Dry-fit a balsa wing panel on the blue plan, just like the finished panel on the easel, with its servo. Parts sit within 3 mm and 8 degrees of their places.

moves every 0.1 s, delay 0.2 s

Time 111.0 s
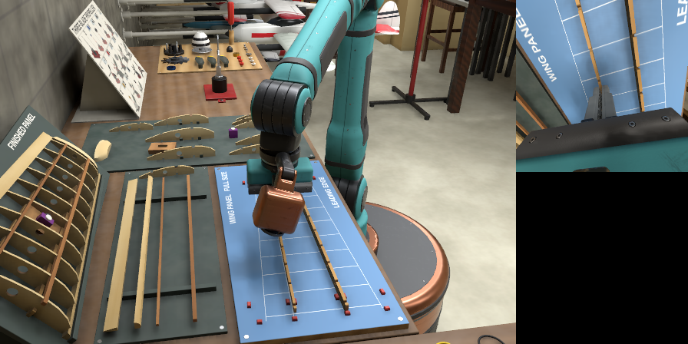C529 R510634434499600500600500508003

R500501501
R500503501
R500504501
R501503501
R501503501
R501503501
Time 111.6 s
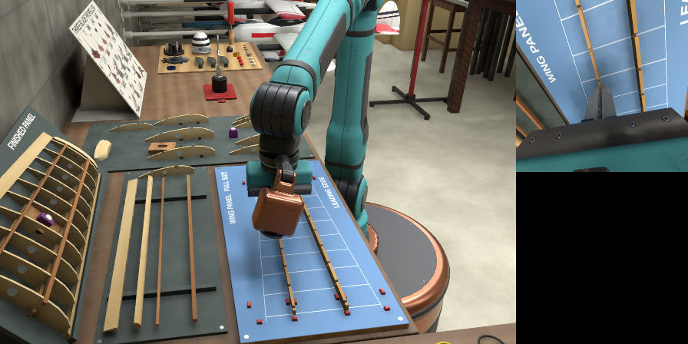C529 R510636434500600500600500508003

hold
hold
hold
R501499501500500500510
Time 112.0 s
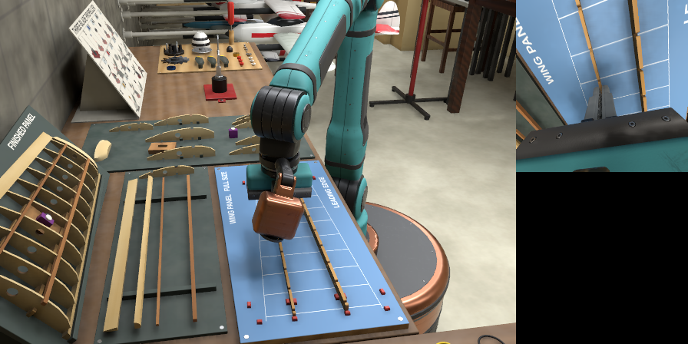C529 R510637434500600500600500508003

hold
hold
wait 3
R500493501
R500485501
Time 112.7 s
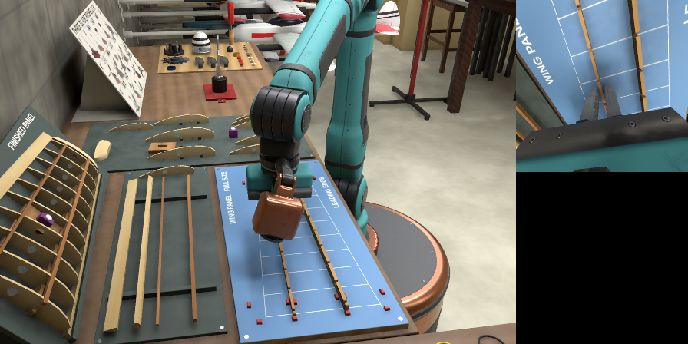C529 R510637434500600500600500508013

R500474502499501500500
R499468504499502500540
R493469512500506500540
R486475520500510500534
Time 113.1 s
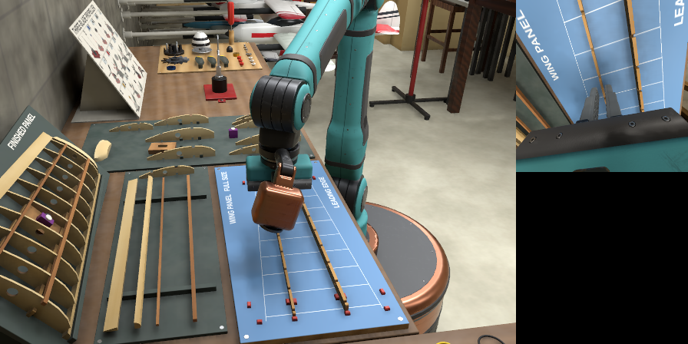C529 R509630435500600500600500507023

R479485529500514500500
R474492535500517500500
R471498539500520500500
R470499541500521500500
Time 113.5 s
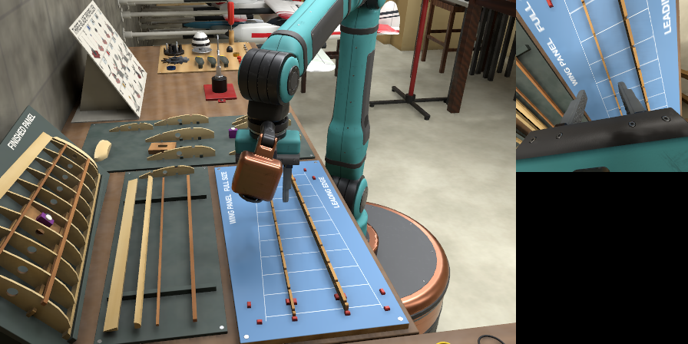C529 R502623444500600500600500491057

R470499542500521500500
R469499542501521500500
R469499543501521501500
R468499542501521501500
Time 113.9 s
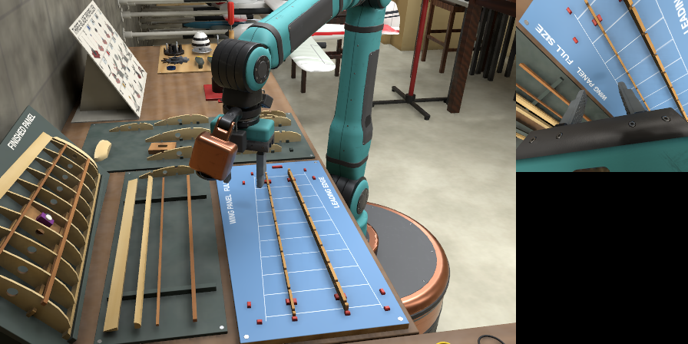C529 R491623459501600499593499464057

R469499542501521501500
R469499542501521501500
R469499543501521501500
R468499543500521501500
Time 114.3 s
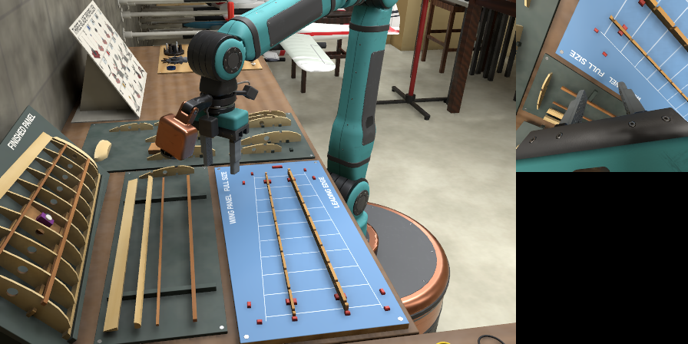C529 R479623474501600500580499440057

R468499542500521500500
R469499542501522500500
R469499542501522501500
R469499542501521501500
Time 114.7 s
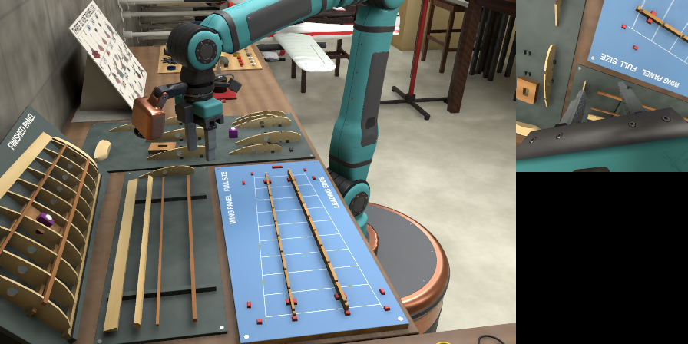C529 R467623489501600499561499421057

R468499542501521501500
R468499542501521500500
R468500542501521500500
R470500541501520501500
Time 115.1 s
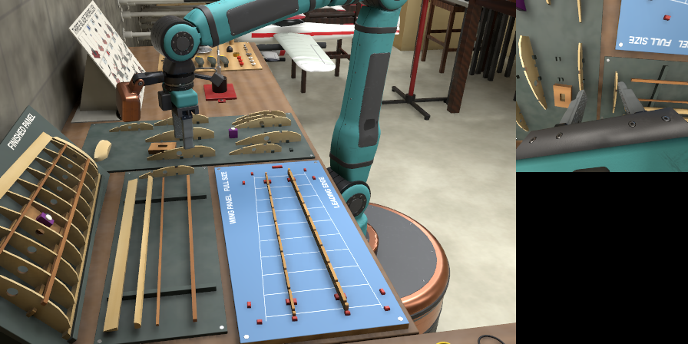C529 R455623504500600499537499407057

R472501538501519501500
R475504534501517501500
R481513525501513500500
R487521517501508500500
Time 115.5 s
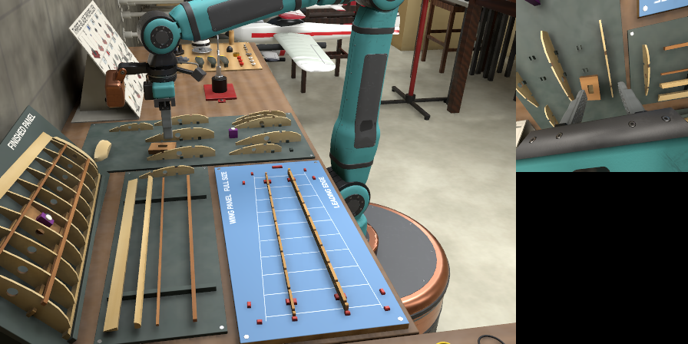C529 R445624518500600499512499401057

R494523508501504500500
R498517504
R500509501
R501503500500500501500
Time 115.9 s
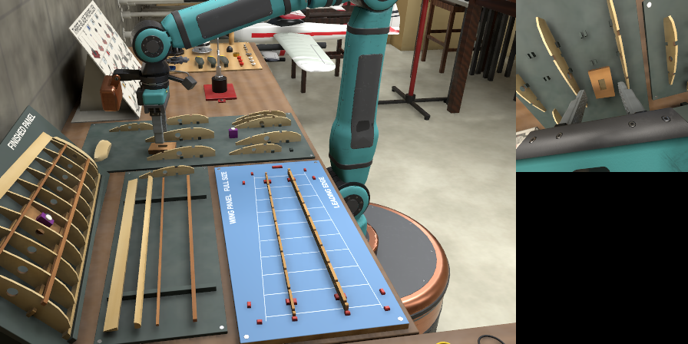C529 R441632523501600500505500400057

hold
hold
hold
hold
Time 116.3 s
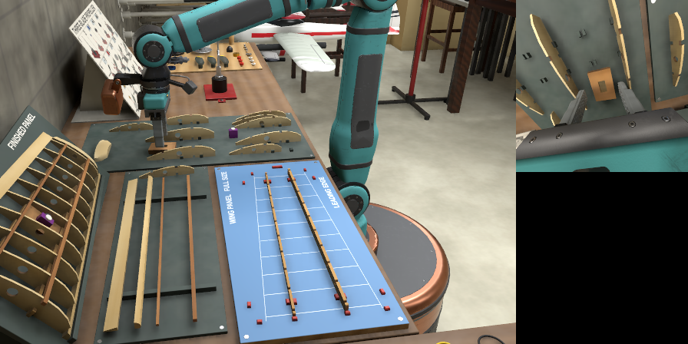C529 R441632523500600500505500400057

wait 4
R501505499
R501511499
R501515499
R501513499
R502508499
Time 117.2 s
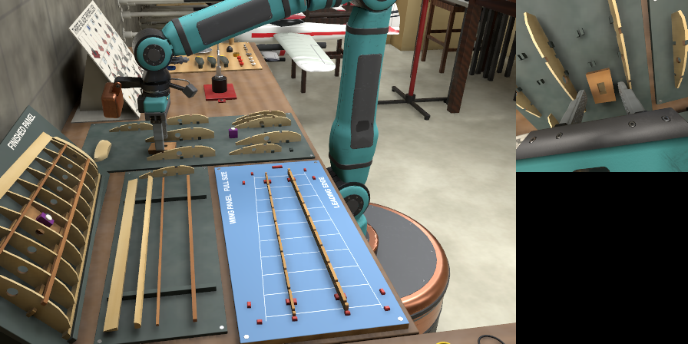C529 R441636522500600500505500400057

R501503500
hold
R501499501500500500460
R501499500500499500460
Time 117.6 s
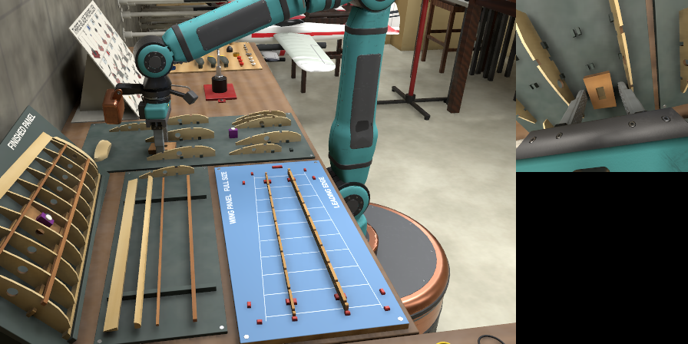C529 R441638522500600500505500400057

R501499500500499500460
R501499500500500500490
R501498500500500500490
R501498500500500500490
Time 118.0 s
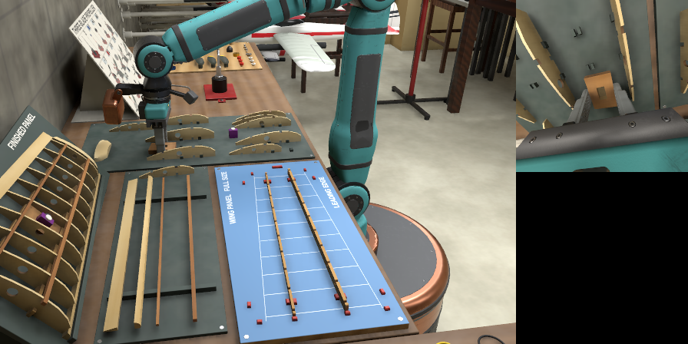C529 R441638522500600500505500400040

hold
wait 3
R500493501
R500484501
R501472500
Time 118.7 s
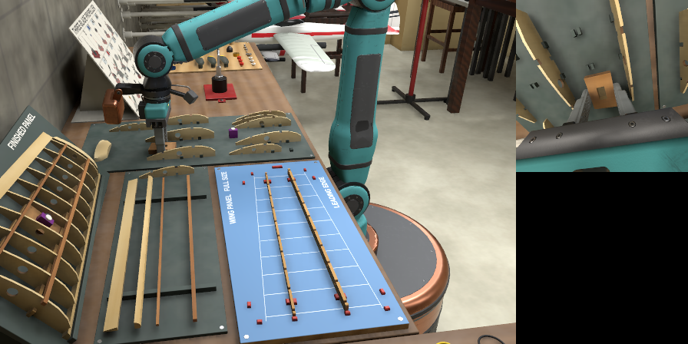C529 R441637522500600500505500400040

R503464498
R508462491
R515467482
R524479471
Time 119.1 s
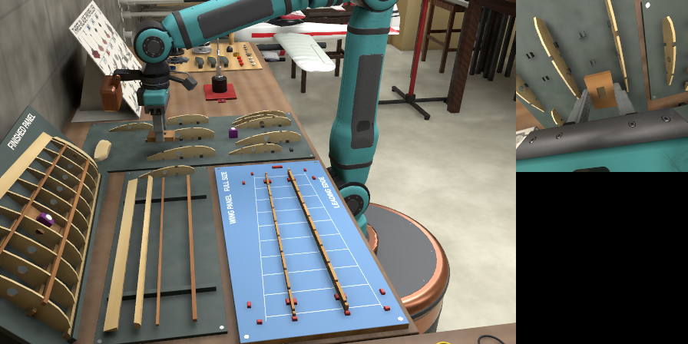C529 R442626521500600500505500400040

R531490462500499500500
R537497455
R540499451499498500500
R542500448499498499500
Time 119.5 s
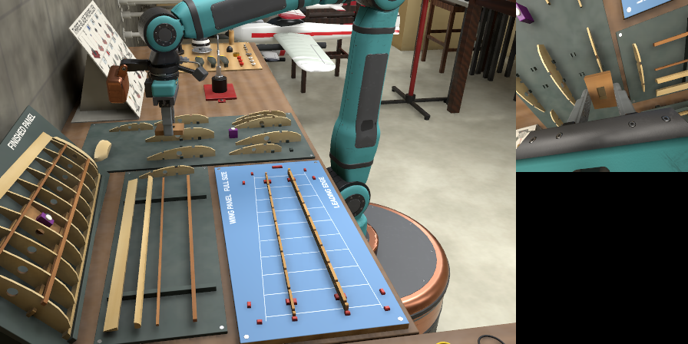C529 R452621508499600501506501400040

R542499448
R542499448499499499500
R542499448
R542500448499498500500
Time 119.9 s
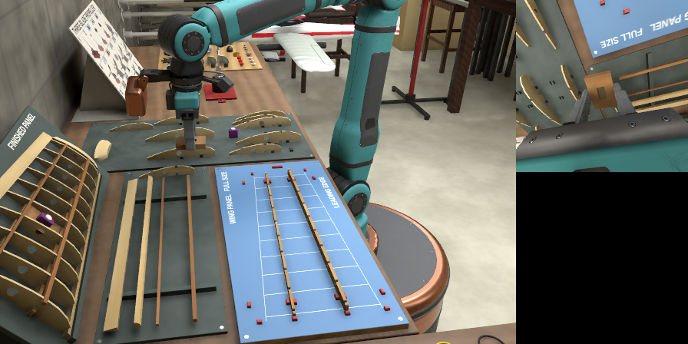C529 R467621489500600501508501400040

R542500448
R542500448499498499500
R542500448
R542500448499499499500
